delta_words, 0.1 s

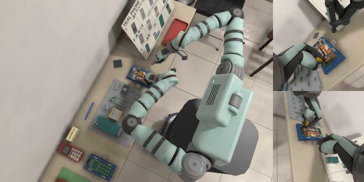R 135 1189 541, 0 100 -1, -98 0 -22, 0, tips 26 67 76, 18 88 104, 4 34 54. L 73 1214 429, 0 100 0, 90 0 -43, 6, tips 13 -29 104, 20 -46 105, 6 -49 105. Base. Camera 1257, 0 96 29, 100 0 0

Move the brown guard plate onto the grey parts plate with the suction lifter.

R near 1t500500499i500502499m500500500 L up 11 close 6t501489496i498506497m499507497 B500500500
